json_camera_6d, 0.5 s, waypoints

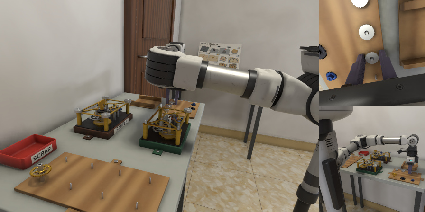R 56 -21 903, -6 94 32, -97 -13 20, 28. Base. Camera 294, 6 -94 -33
{"arm": {"position": [0.056, -0.021, 0.903], "rotation": [-0.235, 0.302, -0.924, -0.970, -0.133, 0.203], "gripper": 0.028}, "base": [0.000, 0.000, 0.000]}

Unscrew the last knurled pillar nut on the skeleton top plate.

{"arm": {"position": [0.056, -0.030, 0.900], "rotation": [-0.235, 0.302, -0.924, -0.970, -0.134, 0.203], "gripper": 0.032}, "base": [0.000, 0.000, 0.000]}
